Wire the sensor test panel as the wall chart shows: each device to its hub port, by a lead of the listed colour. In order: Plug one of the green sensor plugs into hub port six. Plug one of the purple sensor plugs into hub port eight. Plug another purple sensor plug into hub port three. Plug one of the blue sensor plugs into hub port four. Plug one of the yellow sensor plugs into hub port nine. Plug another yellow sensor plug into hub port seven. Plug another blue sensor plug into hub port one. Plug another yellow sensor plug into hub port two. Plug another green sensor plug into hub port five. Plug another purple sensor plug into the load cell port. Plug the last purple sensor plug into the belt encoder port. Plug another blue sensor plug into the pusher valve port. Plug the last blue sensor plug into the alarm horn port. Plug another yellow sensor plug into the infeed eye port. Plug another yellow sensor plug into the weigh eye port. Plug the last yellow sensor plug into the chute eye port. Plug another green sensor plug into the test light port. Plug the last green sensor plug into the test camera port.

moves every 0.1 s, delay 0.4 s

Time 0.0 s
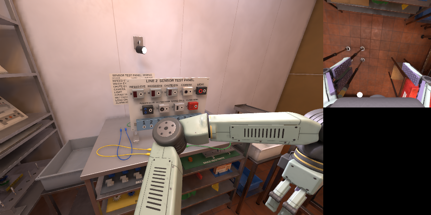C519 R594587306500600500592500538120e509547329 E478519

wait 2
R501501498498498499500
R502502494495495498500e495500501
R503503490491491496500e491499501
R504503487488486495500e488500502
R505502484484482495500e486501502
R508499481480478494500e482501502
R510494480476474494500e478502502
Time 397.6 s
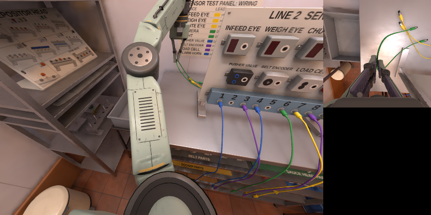C545 R522553403500600500599500489004e489533329 E510545

hold
hold
hold
hold
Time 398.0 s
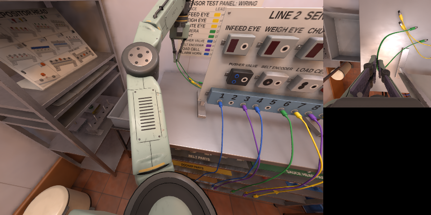C545 R522553403500600500599500489004e489533329 E510545

hold
hold
hold
hold
hold
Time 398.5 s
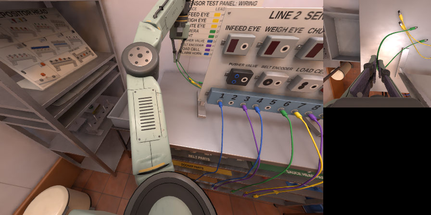C545 R522553403500600500599500489004e489533329 E510545

hold
hold
hold
hold
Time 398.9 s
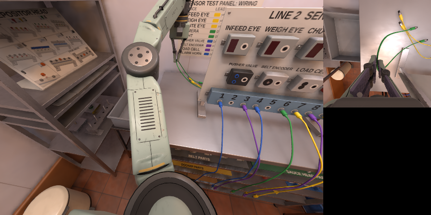C545 R522553403500600500599500489004e489533329 E510545

hold
hold
hold
hold
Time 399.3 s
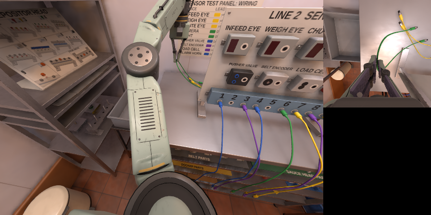C545 R522553403500600500599500489004e489533329 E510545

hold
hold
hold
hold
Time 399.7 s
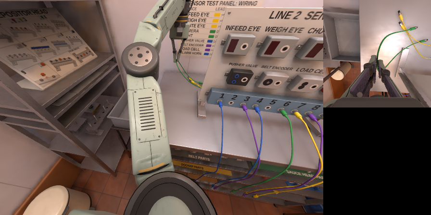C545 R522553403500600500599500489004e489533329 E510545

hold
hold
hold
hold
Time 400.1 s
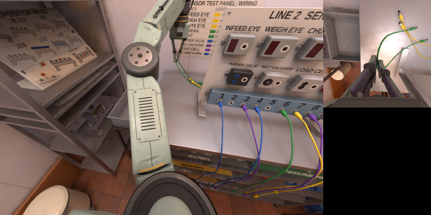C545 R522553403500600500599500489004e489533329 E510545

hold
hold
hold
hold
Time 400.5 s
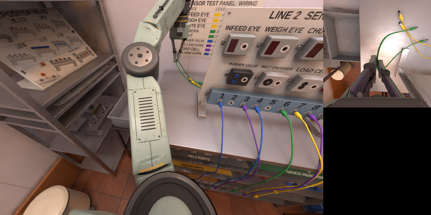C545 R522553403500600500599500489004e489533329 E510545

hold
hold
hold
hold
hold
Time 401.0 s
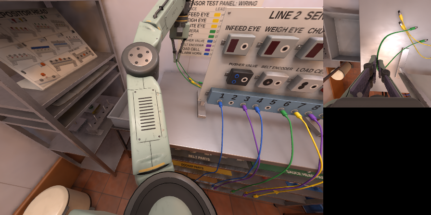C545 R522553403500600500599500489004e489533329 E510545

hold
hold
hold
hold
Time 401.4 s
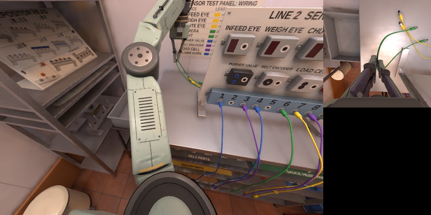C545 R522553403500600500599500489004e489533329 E510545

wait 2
B499500500
B493500500
B482500500
B468499500
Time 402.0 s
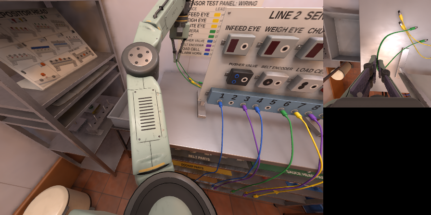C545 R522553403500600500599500489004e489533329 E510545

B456499499
B445498499
B438499499
B434498500
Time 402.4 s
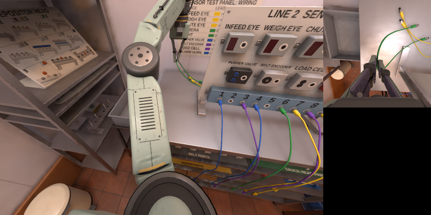C545 R522554403500600499599500489004e489533330 E510545

B435499500
B438498500
B443499499
B453499499
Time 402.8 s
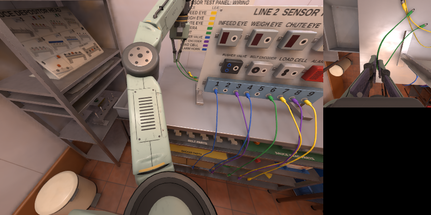C545 R522553403500600500599500489004e489533333 E510545

R500501501 B465499499
B478499500
B491500500
hold
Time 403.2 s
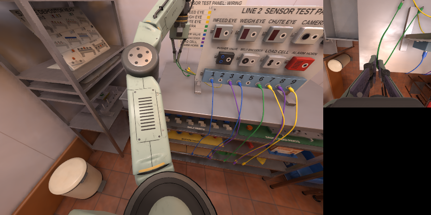C544 R522553403500600500599500489004e489533332 E510545

hold
hold
hold
hold
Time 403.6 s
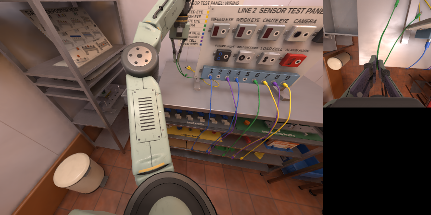C545 R522553403500600500599500489004e489533329 E510545

hold
hold
hold
hold
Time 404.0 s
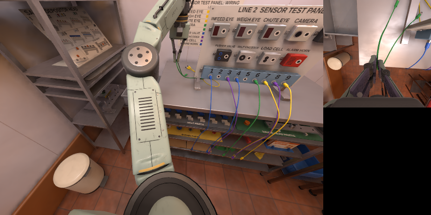C545 R522553403500600500599500489004e489533329 E510545

hold
hold
hold
hold
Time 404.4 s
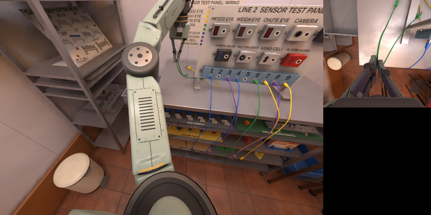C545 R522553403500600500599500489004e489533329 E510545

hold
hold
hold
R497498503502499500500
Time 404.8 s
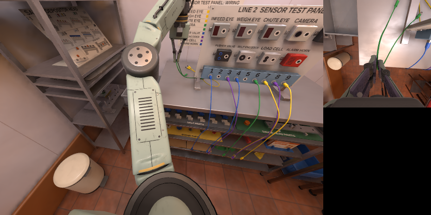C545 R522553403500600500599500489004e489533329 E510545

R494495507504497499500
R488490512506495499500
R484487516508494498500
R482486518510493498500
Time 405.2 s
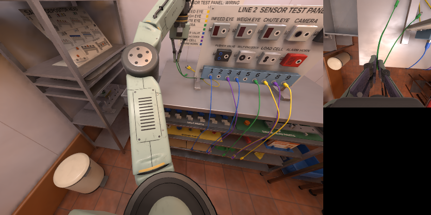C545 R522553403500600501599500489004e489532329 E510545

R482486519511493498500
R482486519511493498500
R481485519510493498500
R481485519510493499500
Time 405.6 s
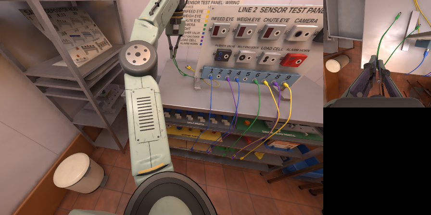C545 R516548409502599511600498498004e487531328 E510545

R482485519511493499500
R482486519511493498500
R481485519511492498500
R481485519510492498500
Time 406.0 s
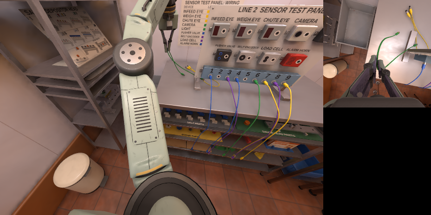C545 R508542417503597526600495507004e486529326 E510545

R483485518510493498500
R486489514508495499500e497503501
R490493510506496500500e496504502
R496497506503498500500
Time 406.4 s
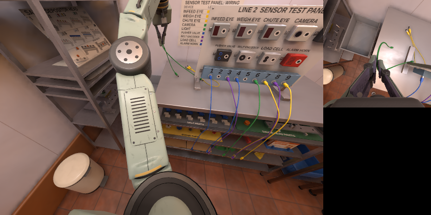C545 R501536425502592540598491517004e484528325 E510545

hold
hold
hold
hold
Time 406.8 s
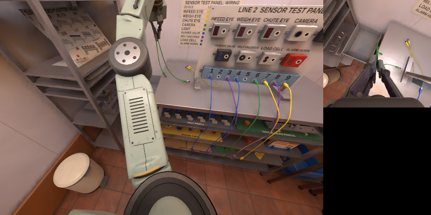C545 R496533429500588547597488522004e484529326 E510545

hold
hold
R500500501
hold
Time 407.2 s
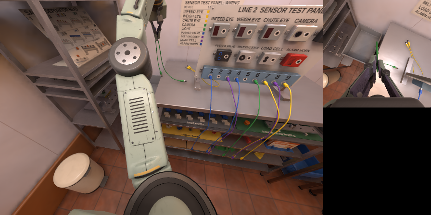C545 R496533429500588548597488521004e484529326 E510545

hold
R500500500
hold
hold
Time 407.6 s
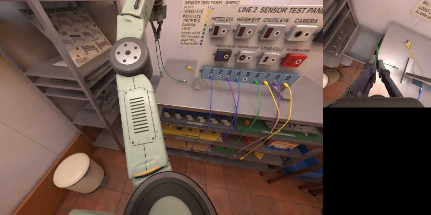C545 R496533429500588547597488521004e484529326 E510545

hold
hold
hold
hold
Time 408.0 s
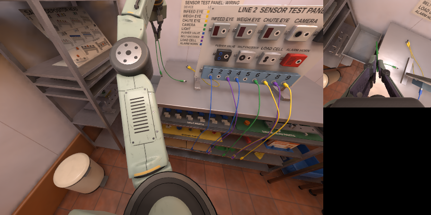C545 R496533429500588548597488521004e484529326 E510545

hold
R505503497499498498500
R510508493498496497500
R518514487497492495500
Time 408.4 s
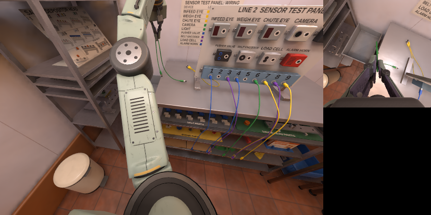C545 R496533429500588547597488521004e484529326 E510545

R525519482496490492500
R528521479494488491500
R527522479494488491500
R525524479493488492500e488507499
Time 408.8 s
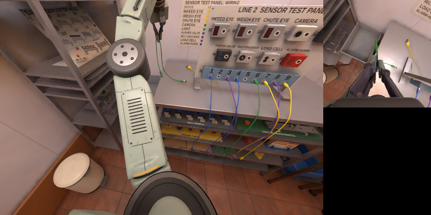C545 R499535428501589546596486526004e482530326 E510545

R522527477493487493500e486507498
R517529476492487494500e486509498
R511531476492488495500e485511499
R506532475491488496500e486512500
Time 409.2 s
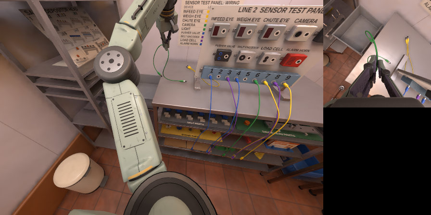C545 R510544419504591541588477543004e474534325 E510545

R503533475490488498500e487512499
R501533476490489498500e487511498
R501534476491489498500
R500533477491489499500
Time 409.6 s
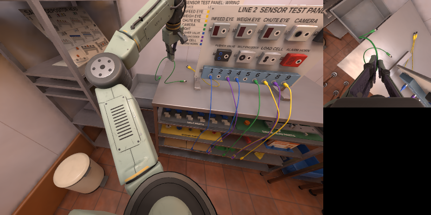C545 R517558408504595530575477562004e466539324 E510545

R501533478491490499500
R501532481492491499500
R501531484493492499500e491512499
R500530487494494500500e494509500
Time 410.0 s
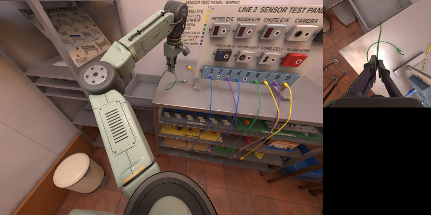C545 R517570399503598520565483574004e461542323 E510545

R500529490495495501500
R501528492495496500500
R501526494496497500500
R500527495496498500500
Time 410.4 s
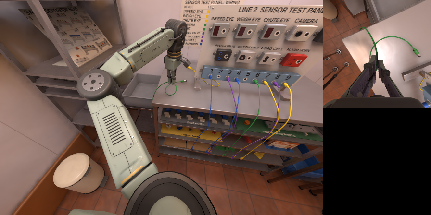C545 R518583392502599510554491583004e457548323 E510545

R500525495497498501500
R501521496497498501500e500506502
R501513498
R500506499
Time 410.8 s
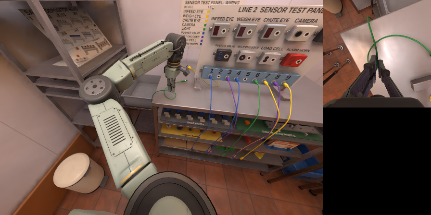C545 R518594389501600504550496586004e455553324 E510545

hold
R500500500
hold
R500501500499500500540
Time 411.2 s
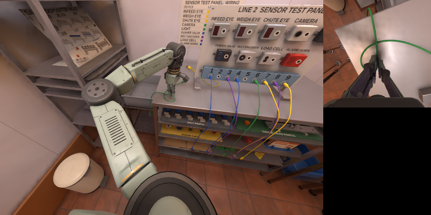C545 R518602387500600500548500588004e455556324 E510545

R500500500499500500540
R500500500500500500540
R500500500501500500540
R500500500500500500540
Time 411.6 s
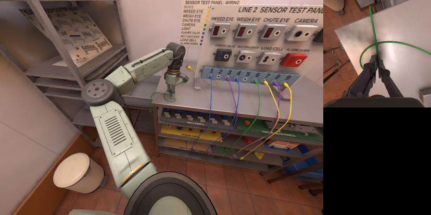C545 R518602387500600500548500588006e455556324 E510545

R500500500500500500533
hold
hold
hold
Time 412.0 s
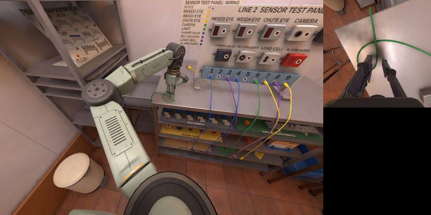C545 R518602387500600500548500588030e455557324 E510545

hold
hold
R500488500
R500473500
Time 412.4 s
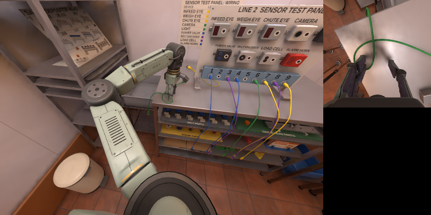C545 R518602387500600500548500588059e455557324 E510545

R501462500
R500459500e508480498
R500459500e510478498
R500460500e511478498
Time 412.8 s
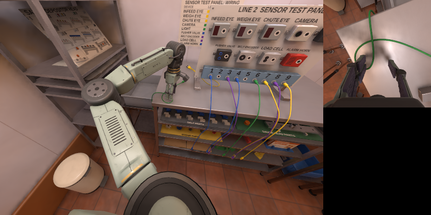C545 R518597387500600500548500588059e455555324 E510545

R500472500
R500487500
hold
hold
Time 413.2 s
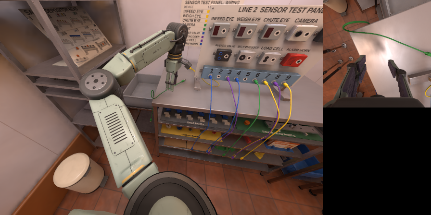C545 R518582387500600500548500588059e458548324 E510545

hold
hold
hold
hold
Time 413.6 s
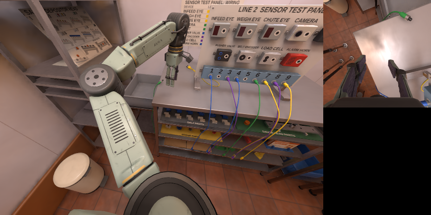C545 R518577387500600500548500588059e460544324 E510545

hold
hold
hold
hold
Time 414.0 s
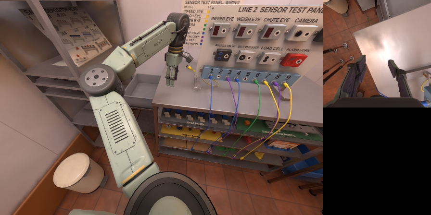C545 R518577387500600500548500588059e460544324 E510545

hold
hold
hold
hold
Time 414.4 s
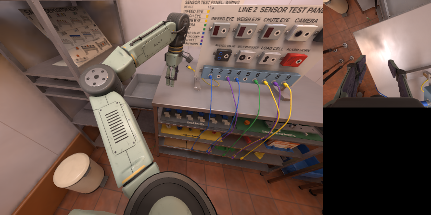C545 R518577387500600500548500588059e460544324 E510545

hold
hold
hold
hold
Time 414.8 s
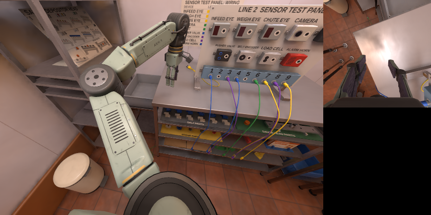C545 R518577387500600500548500588059e460544324 E510545

hold
hold
hold
hold
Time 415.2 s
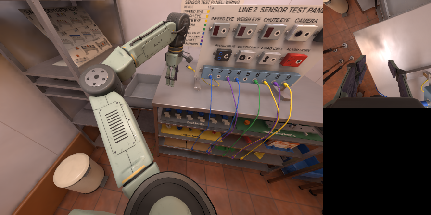C545 R518577387500600500548500588059e460544324 E510545

hold
hold
hold
hold
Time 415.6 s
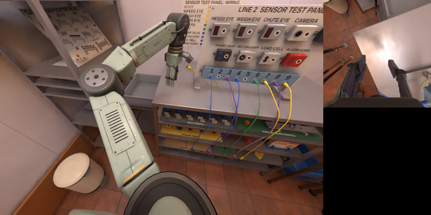C545 R518577387500600500548500588059e460544324 E510545

hold
hold
hold
hold
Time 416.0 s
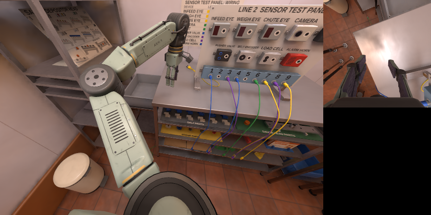C545 R518577387500600500548500588059e460544324 E510545

hold
hold
hold
hold
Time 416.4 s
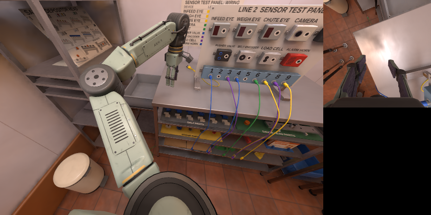C545 R518577387500600500548500588059e460544324 E510545

B503499501
B511497505
B522495509
B532492514
B542490518
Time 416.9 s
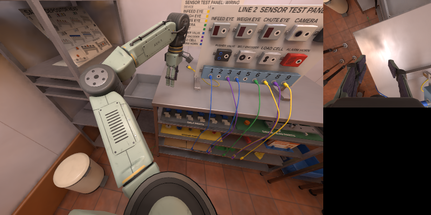C545 R518577387500600500548500588059e460544324 E510545

B551487523
B558486526
B563485528
B566485529
